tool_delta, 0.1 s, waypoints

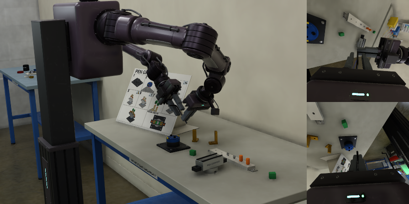R 104 460 1740, -51 73 45, -76 -13 -63, 5. L 81 437 1770, 40 67 -63, 51 -73 -45, 24. Base. Camera 621, -1 22 98, 100 5 0

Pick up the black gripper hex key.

R500501500500500500495 L501500501500501501476 B500500500
